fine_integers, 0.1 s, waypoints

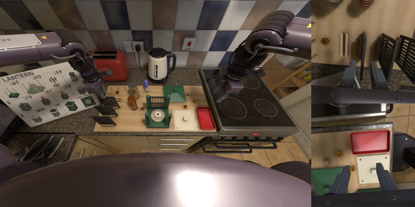R 433 -300 223, -1 0 -100, -100 0 1, 48. L 483 291 167, 0 0 -100, -100 0 0, 26. Base. Head 0 57. Camera 126 0 629, 54 0 -84, 0 -100 0
43349,-30024,22301,22250,-22139,-93,4843,48277,29150,16661,22245,-22179,-18,2590,0,0,0,14,9990

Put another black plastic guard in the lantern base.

43334,-29990,22317,22252,-22131,-5,4842,48246,29194,13706,22193,-22252,-1,2590,17,48,-3,38,9979
